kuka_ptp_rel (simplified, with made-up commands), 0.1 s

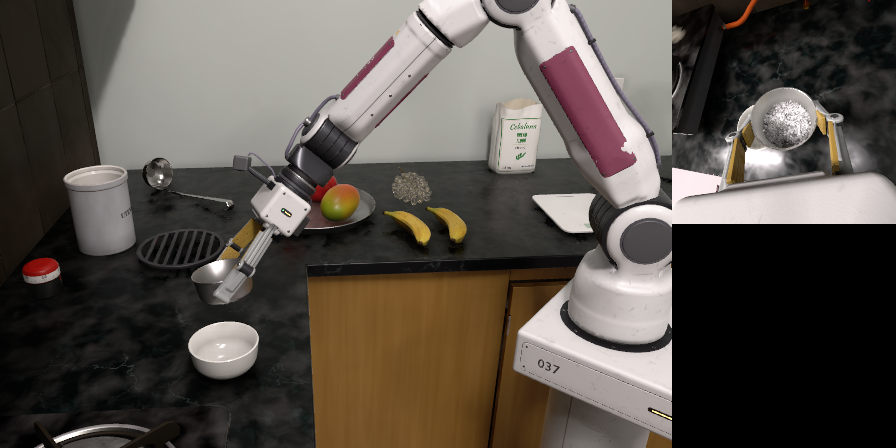R joints 59 27 111 -101 -24 -94, 434 -476 112, 63 -27 -73, -52 -84 -14, 87. Camera 942 208 582, -69 -60 -41, -66 75 0

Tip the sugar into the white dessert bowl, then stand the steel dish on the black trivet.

PTP_REL {A1 -1.36, A2 -0.36, A3 0.11, A4 -2.55, A5 0.28, A6 6.94}
GRIP(75.9)
